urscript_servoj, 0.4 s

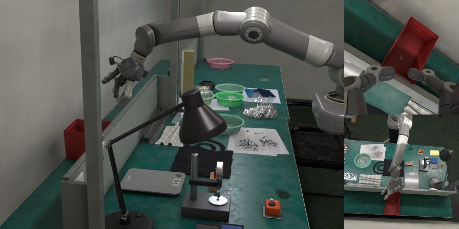R joints -16 61 -35 50 27 60 26, 917 39 258, 45 7 -89, 48 -86 17, 23, tips 0 -24 158, 30 123 158, 0 22 161, -30 125 157. Torso joints 774. Camera 423 1711 779, 15 -94 -32, -99 -17 2
servoj([-0.2793, 1.0674, -0.6162, 0.8800, 0.4727, 1.0416, 0.4488])
rq_move(217)
set_thumb([0.000, -0.024, 0.158])
set_index([0.030, 0.123, 0.158])
set_middle([0.000, 0.022, 0.161])
set_ring([-0.030, 0.125, 0.157])
set_torso([0.774])

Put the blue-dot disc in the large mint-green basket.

servoj([-0.4370, 0.8553, -0.5956, 1.2570, 0.3793, 0.9609, 0.2509])
rq_move(216)
set_index([0.030, 0.125, 0.157])
set_middle([0.000, 0.022, 0.160])
